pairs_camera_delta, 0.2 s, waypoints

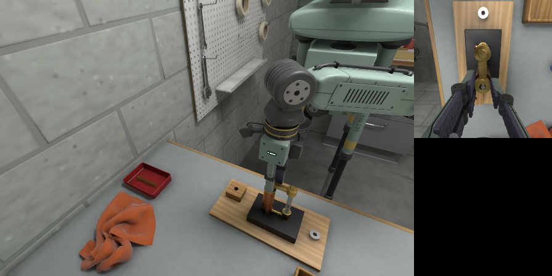R 157 102 508, 7 79 61, -53 55 -65, 22. Base. Camera 559, -7 -79 -61

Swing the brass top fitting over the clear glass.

position x=+0 y=+4 z=+3 grip=-8
